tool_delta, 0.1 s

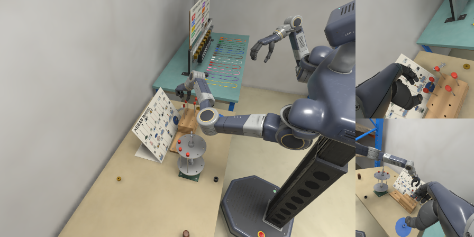R 438 520 971, -23 91 -35, -97 -26 -3, 50, tips 15 14 124, 21 80 125, 4 79 126, -12 80 122, -28 82 109. L 16 752 938, 0 100 0, 66 0 -75, 32, tips 15 -23 124, 24 -70 125, 7 -70 125, -10 -40 66, -21 -40 59. Base. Camera 1753, -3 71 71, 100 4 0

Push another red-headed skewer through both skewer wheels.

R500500500500500500499t500500500i500499501m500500500r500500500 L500500501500500500501t500500500m500500500r500500500l500500500 B500500500
